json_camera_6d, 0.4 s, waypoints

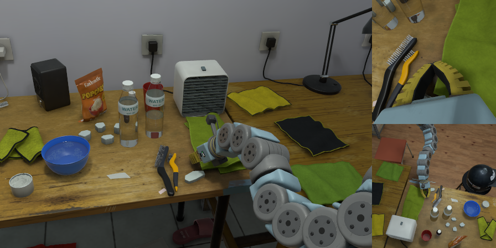R 27 105 1117, -47 30 83, 77 -31 55, 0. Base. Camera 1471, 7 -83 -56
{"arm": {"position": [0.027, 0.105, 1.117], "rotation": [-0.422, -0.903, 0.084, 0.773, -0.310, 0.553], "gripper": 0.000}, "base": [0.000, 0.000, 0.000]}

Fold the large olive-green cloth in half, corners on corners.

{"arm": {"position": [0.040, 0.111, 1.112], "rotation": [-0.422, -0.903, 0.084, 0.773, -0.310, 0.554], "gripper": 0.000}, "base": [0.000, 0.000, 0.000]}
